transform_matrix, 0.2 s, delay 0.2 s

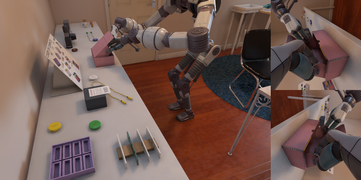R 811 -98 940, 89 -1 -46, 0 100 -1, 0, tips 22 51 151, 29 69 153, 6 68 152. L 807 106 938, 88 2 -47, -2 100 0, 0, tips 22 -51 151, 28 -69 153, 6 -68 152. Base. Camera 981 1408 1448, -23 -79 -56, -95 30 -2
right matrix: -0.462 0.004 0.887 0.811 -0.005 1.000 -0.008 -0.098 -0.887 -0.008 -0.462 0.940; gripper: 0.000; thumb: 0.022 0.051 0.151; index: 0.029 0.069 0.153; middle: 0.006 0.068 0.152
left matrix: -0.467 -0.017 0.884 0.807 -0.005 1.000 0.017 0.106 -0.884 0.003 -0.467 0.938; gripper: 0.000; thumb: 0.022 -0.051 0.151; index: 0.028 -0.069 0.153; middle: 0.006 -0.068 0.152
base: 0.000 0.000 0.000

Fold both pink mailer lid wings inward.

right matrix: -0.393 0.002 0.919 0.809 -0.012 1.000 -0.007 -0.096 -0.919 -0.013 -0.393 0.925; thumb: 0.024 0.071 0.143; index: 0.029 0.055 0.148; middle: 0.006 0.065 0.151
left matrix: -0.395 -0.008 0.919 0.804 -0.001 1.000 0.009 0.106 -0.919 0.003 -0.395 0.926; thumb: 0.025 -0.072 0.143; index: 0.029 -0.053 0.147; middle: 0.006 -0.067 0.151
base: 0.000 0.000 0.001
